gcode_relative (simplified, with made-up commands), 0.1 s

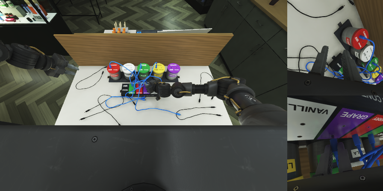R 541 -26 73, 63 49 -61, -60 80 3, 12. L 507 415 264, 43 -26 -86, 54 -69 48, 28. Base. Head 0 63. Camera 113 0 708, 46 0 -89, 0 -100 0

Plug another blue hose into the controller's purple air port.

T1 G91 G1 X0.0 Y-1.0 Z0.0 A0.0 B0.0 C0.0 S0.0
